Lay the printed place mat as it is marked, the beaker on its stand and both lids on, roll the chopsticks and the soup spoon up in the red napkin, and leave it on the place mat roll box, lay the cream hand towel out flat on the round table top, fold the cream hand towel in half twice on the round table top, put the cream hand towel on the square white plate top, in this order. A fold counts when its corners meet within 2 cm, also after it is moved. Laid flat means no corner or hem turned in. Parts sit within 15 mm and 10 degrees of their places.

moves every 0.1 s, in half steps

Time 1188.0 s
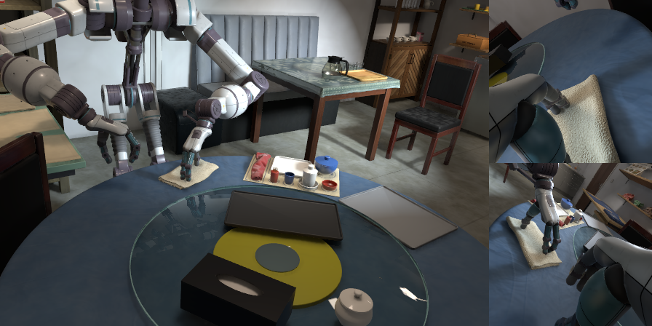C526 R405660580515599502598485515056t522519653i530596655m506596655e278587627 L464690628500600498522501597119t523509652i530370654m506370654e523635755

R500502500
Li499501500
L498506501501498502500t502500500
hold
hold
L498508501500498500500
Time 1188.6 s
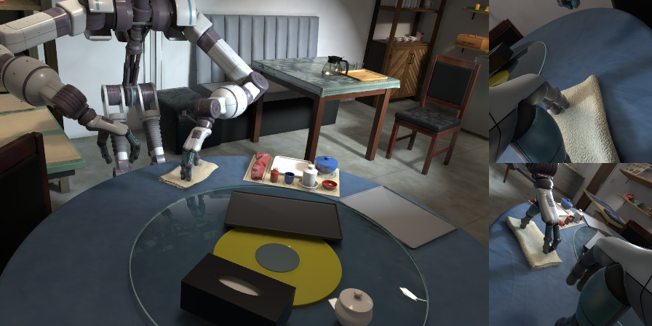C526 R405660580515599502598485515056t522519653i530596655m506596655e278587628 L464690628500600499521501598119t523509652i529371653m506370654e522636755

Lt502499500
Lt501499500i501500500
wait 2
Lt501498501
Li500501500
Li500502500
Li500503501m500502501
Li500504501
Lt501499500i500506502
Li500506502
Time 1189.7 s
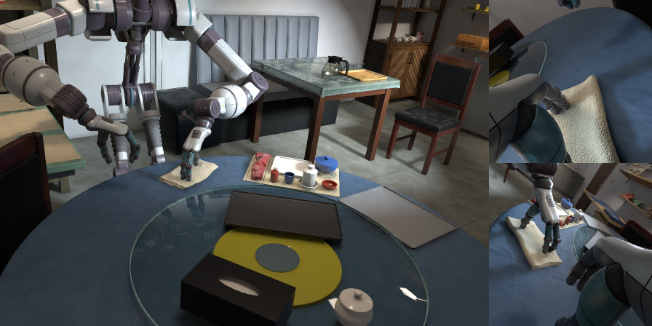C526 R405660580515599502598485515056t522519653i530596655m506596655e278587627 L464690628500600499521501598117t522510652i530374654m506370655e522636755

Li500506502
Lt501499500i500506501
hold
L499508503i500504501
Lt501498500i500504501m500501500
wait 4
Li500504501
hold
hold
Lm500501500
hold
hold
Lt502499501
hold
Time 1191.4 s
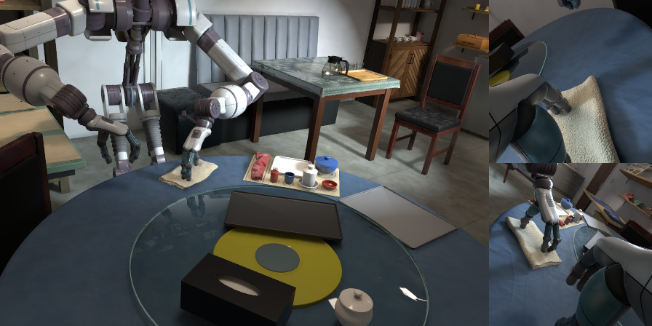C526 R405660580515599502598485515056t522519653i530596655m506596655e278587627 L464690628500600498521502598114t522509652i530380656m506370655e522636755

Li500503501m499500500
hold
Lt502500499i500502500
hold
Li500501500
Lt503498501i500501500
